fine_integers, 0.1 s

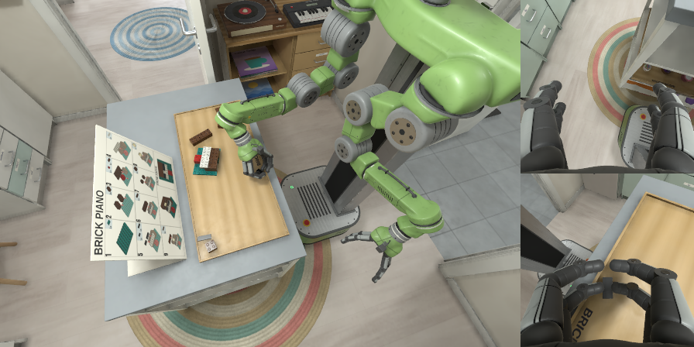R 402 41 51, -33 55 -77, 86 50 0, 6, tips 18 -11 131, 18 11 131, -18 13 132, -18 -13 132. L 168 421 -10, 52 16 -84, 27 -96 -2, 126, tips 18 74 147, 18 -74 147, -18 -74 147, -18 74 147. Base. Camera 547 442 835, -15 -46 -88, -96 29 1
40164,4088,5104,-12453,-21667,-4487,573,1842,-1080,13085,1842,1093,13075,-1842,1281,13198,-1842,-1278,13207,16774,42122,-989,-28959,-3982,-8615,12610,1842,7401,14657,1842,-7408,14653,-1842,-7408,14653,-1842,7409,14653,0,0,0

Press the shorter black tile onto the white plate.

41638,2871,5319,-13148,-21344,-4746,589,1842,-1109,13093,1842,1091,13099,-1842,781,12898,-1842,-778,12907,16782,42125,-996,-28945,-3976,-8622,12610,1842,7402,14657,1842,-7409,14653,-1842,-7409,14653,-1842,7410,14653,-1,-3,1
